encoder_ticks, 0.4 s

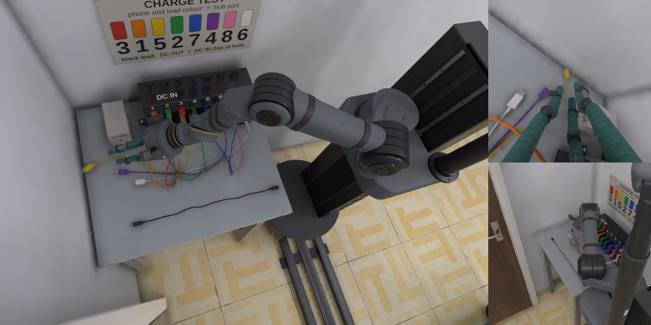R joints -41 71 71 83 -18 -35 113, 776 -160 72, 80 -19 -57, 56 -13 82, 28. Torso joints 788. Base. Camera 678 267 960, -27 -32 -91, -94 30 17
1580,2853,2856,2992,1849,1645,3333,28,788,0,0,2048

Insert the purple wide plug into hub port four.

1538,2863,2918,2966,1929,1612,3294,28,788,0,0,2048
